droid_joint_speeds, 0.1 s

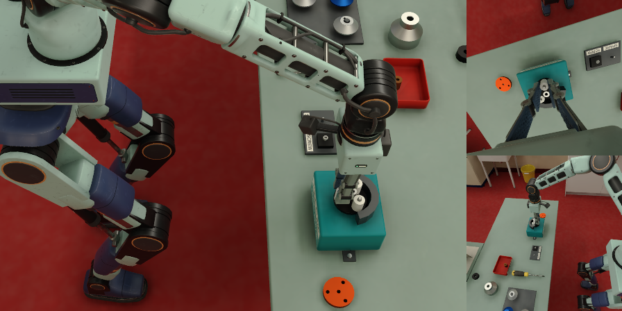R joints 53 53 41 82 -38 60 -5, 539 -275 875, -1 0 -100, -1 100 0, 19. Torso joints 343. Base. Camera 337 -857 1891, 1 54 -84, 100 0 1

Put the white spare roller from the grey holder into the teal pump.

[0.00, 0.00, 0.00, 0.01, 0.00, -0.01, 0.00, 0.77, -0.001, 0.000, 0.000, 0.00]
